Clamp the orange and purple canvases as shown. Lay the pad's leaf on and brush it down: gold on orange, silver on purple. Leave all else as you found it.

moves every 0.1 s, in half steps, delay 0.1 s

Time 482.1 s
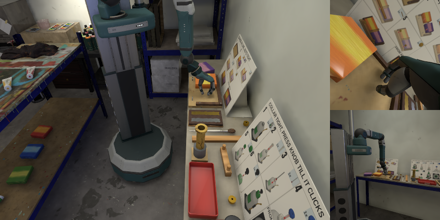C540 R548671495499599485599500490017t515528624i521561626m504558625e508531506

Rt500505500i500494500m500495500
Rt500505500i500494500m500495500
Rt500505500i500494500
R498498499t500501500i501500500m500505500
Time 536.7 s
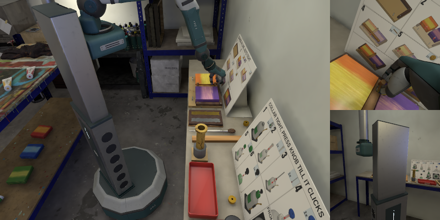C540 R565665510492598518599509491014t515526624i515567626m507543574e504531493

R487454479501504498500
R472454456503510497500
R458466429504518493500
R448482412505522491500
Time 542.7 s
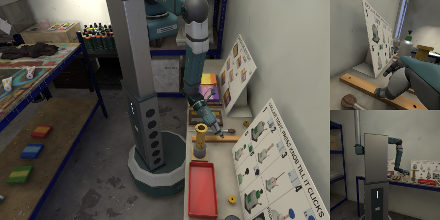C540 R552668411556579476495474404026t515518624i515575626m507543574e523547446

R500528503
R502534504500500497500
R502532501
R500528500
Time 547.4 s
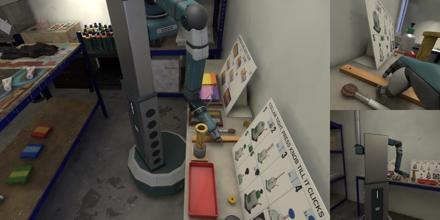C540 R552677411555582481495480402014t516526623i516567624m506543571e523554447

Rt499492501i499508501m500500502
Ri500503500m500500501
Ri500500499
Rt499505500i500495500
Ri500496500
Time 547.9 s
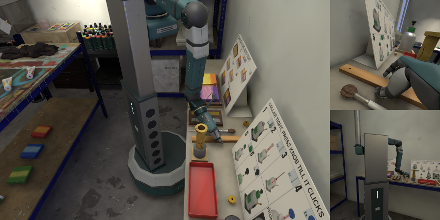C540 R552677411554583483495483402024t516520624i515575625m506543574e523552447

Ri500496500
Rt500504500i500496500
Rt500504500i500496500
Rt500505500i500496500
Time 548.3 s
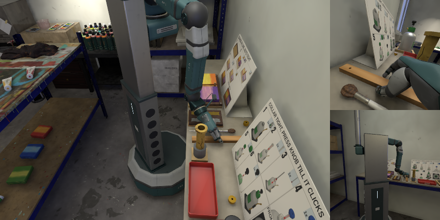C540 R552677411553583483495483402017t515525625i515570625m506543574e523552447

Rt500501500i500499500
Rt500508498i501492498m500500499
Rt501516495i502484495m500500497
Rt502521493i503480494
Rm500500497
Ri503480494m500500497
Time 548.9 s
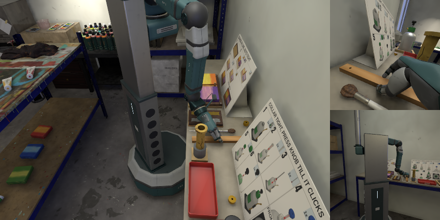C540 R552677411553583483495483402012t515528624i516567625m506543571e523552447

Rm500500497
Rm500500497
hold
Rm500500497
hold
R500498500m500500497
R500490500
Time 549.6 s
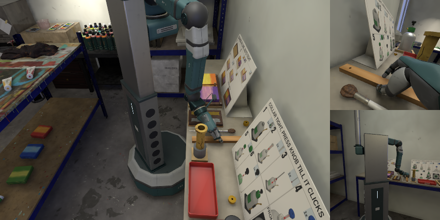C540 R552677411553583482495482402012t516528624i516567625m506543566e523552447

R500476500
R500458500t502518494i502483494m500501499
R496440507
R480438530500500500500
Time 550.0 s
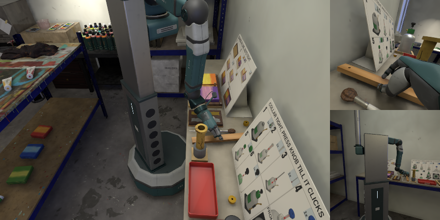C540 R552672411553583483495483402008t515531623i517564625m506544564e523547446

R465446554500502500500
R454458571
R450468578500502500500
R452472577500502500500
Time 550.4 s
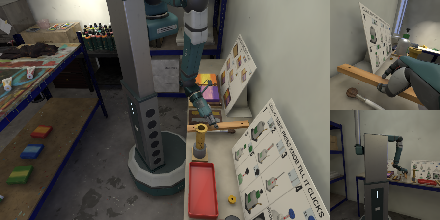C540 R545661420553583482494483402008t515531623i517565625m506544563e522537446

R455476569
R465482554500502500500
R476488538
R489494519
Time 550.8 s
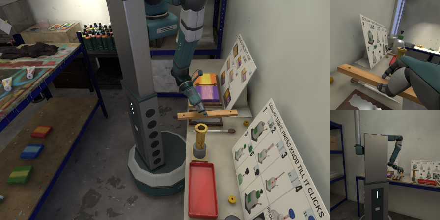C540 R536656434552583481493482402008t515531623i517565625m506544563e521535445

hold
hold
hold
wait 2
Rt504517495i502482494m500501499
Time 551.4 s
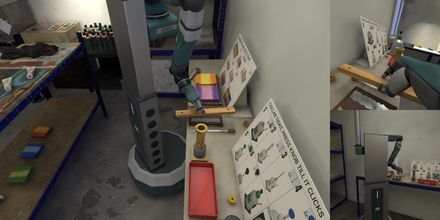C540 R534655436553583481492482402008t515531623i516565625m506544563e521536445

hold
hold
Rt503516495i502480493
hold
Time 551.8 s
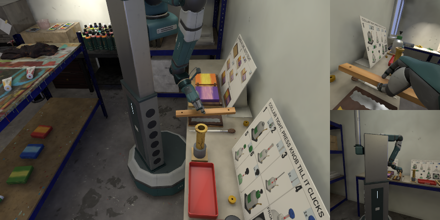C540 R534655436553583481492482402008t516532623i516565625m506545562e521536445

hold
hold
hold
hold
R509504486t502515496i503482494
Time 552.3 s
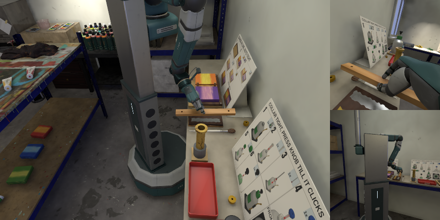C540 R534655436553583481492482402008t516532623i515565625m506545562e521536445

R521510471497496503500t502512497i503484495
R534516453496492505500t501511497i502486496
R542520444496492507500t501511497i502487496
R545522436496490507500t501510497i502488496
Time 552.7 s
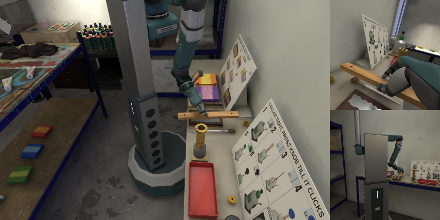C540 R538657431552584481495481402009t516531624i516565625m506545562e521536446

R547522435494490508500t501509497
R545522436494492508500i502489497
R540526442495492506500t501509498
R527534458i501490497
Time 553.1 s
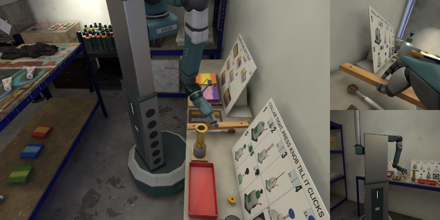C540 R548662418548586481503477403010t516530624i516564625m506545562e523537447

R515544476499498502500
R505544488
R499538494
R497532497
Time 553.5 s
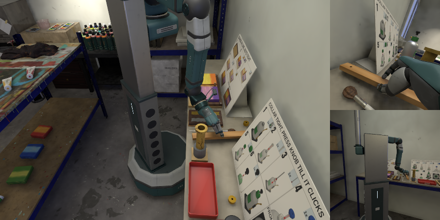C540 R552671411547586481505476403010t515530624i516564625m506545562e524545447

R497524500
R497512500
hold
hold
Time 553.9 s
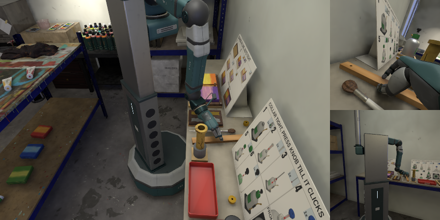C540 R552676411547586481505476403010t515530624i516564625m506545562e523550447

hold
R500500500t501504499i501495499
Rt501500500i500501500
Rt500498500i500502500
Rt500496500i500504500
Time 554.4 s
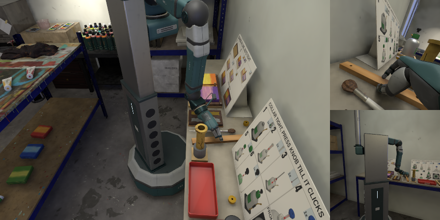C540 R552676411547586481505476403011t516530624i516565625m506545562e523551447

Rt500489500i500510500m500499503
Rt500491500m500498507
Ri499505500m500498507
Rt499498500m500499507
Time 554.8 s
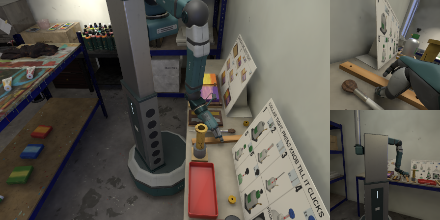C540 R552676411547586481505476403023t516520624i516574625m506544567e523551447

Rm500500505
Rm500501504
hold
hold
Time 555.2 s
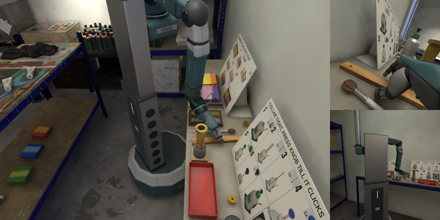C540 R552676411547586481505476403025t515519624i515574625m506543573e523551447

R501502496507500504500
R501506493513502506500
R501506490516502506500
R499506492516502506500
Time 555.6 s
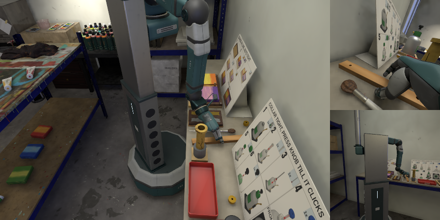C540 R552677410545588486505482402025t515519624i515574625m506544574e523549447

hold
R498502499503500503500
hold
Rt499500500
hold
